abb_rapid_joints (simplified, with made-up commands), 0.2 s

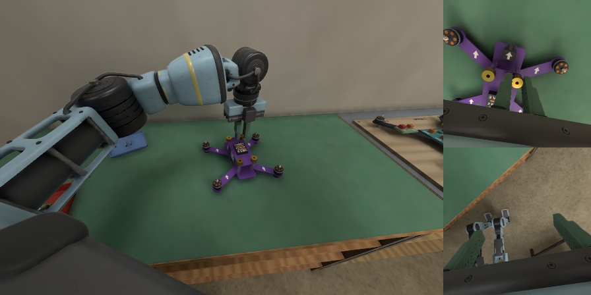R joints 27 122 29 122 128 -90 42, 365 -339 206, 0 0 -100, 0 -100 0, 110. L joints 126 17 -83 71 -89 99 -89, 604 91 73, -1 -1 -100, 60 -80 0, 16. Torso joints 328. Base. Head 19 44. Camera 217 27 383, 69 24 -69, 33 -95 0
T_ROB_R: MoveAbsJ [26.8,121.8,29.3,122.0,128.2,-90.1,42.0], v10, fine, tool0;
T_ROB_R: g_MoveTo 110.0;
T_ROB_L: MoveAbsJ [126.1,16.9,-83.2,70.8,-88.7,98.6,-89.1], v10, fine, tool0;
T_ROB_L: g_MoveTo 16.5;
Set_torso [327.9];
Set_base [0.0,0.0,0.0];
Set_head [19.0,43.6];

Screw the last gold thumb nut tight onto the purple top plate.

T_ROB_R: MoveAbsJ [26.4,121.8,29.2,122.2,128.0,-89.8,42.1], v10, fine, tool0;
T_ROB_L: MoveAbsJ [125.8,17.0,-83.9,70.8,-88.6,97.9,-95.1], v20, fine, tool0;
T_ROB_L: g_MoveTo 9.2;
Set_torso [330.1];
Set_base [-0.1,0.0,0.0];
